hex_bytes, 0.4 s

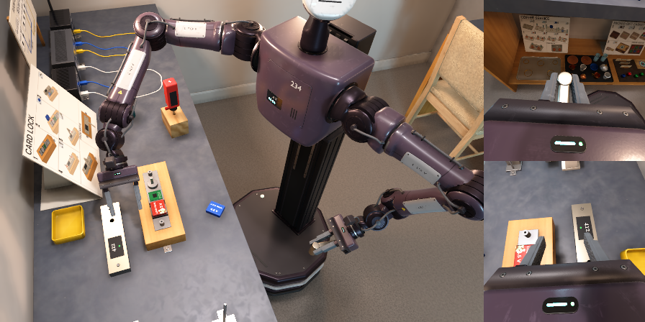R -288 957 605, 24 67 -70, -95 -1 -32, 67. L 295 1085 563, -79 57 -21, -25 0 97, 23. Base. Camera 1066, 4 77 64, 100 -5 0

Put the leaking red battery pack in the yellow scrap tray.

6FA4497B280C7927FE6B6800800800800800800FF8800800800
